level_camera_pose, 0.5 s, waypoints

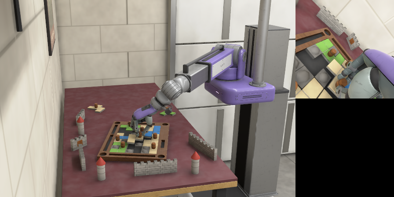R -36 611 1374, -10 99 12, -99 -9 -8, 9, tips 15 35 122, 24 59 122, 6 59 122, -8 29 65, -17 31 57. Base. Camera 672, 0 32 95, 100 1 0
R491653594490599512401491492009t500500500i500500500m500500500r500500500l500500500 B500500500

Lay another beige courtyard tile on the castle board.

R491654594490599513401491493000t501513495i499493498m500494497r500500498l501500501
